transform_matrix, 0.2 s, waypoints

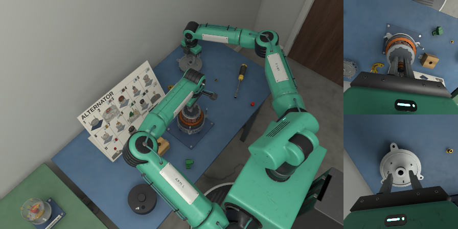R 696 -495 71, -2 0 -100, -99 17 2, 46. L 480 -164 198, 0 0 -100, 0 100 0, 16. Camera 146 429 1306, 30 -40 -87, -82 -58 -2
right matrix: -0.166 -0.986 -0.020 0.696 -0.986 0.166 0.005 -0.495 -0.001 0.021 -1.000 0.071; gripper: 0.046
left matrix: -1.000 -0.003 -0.003 0.480 -0.003 1.000 0.000 -0.164 0.003 0.000 -1.000 0.198; gripper: 0.016

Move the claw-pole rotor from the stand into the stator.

right matrix: -0.166 -0.986 -0.020 0.696 -0.986 0.166 0.004 -0.494 -0.001 0.020 -1.000 0.071
left matrix: -1.000 -0.003 -0.002 0.478 -0.003 1.000 0.000 -0.164 0.002 0.000 -1.000 0.199; gripper: 0.000
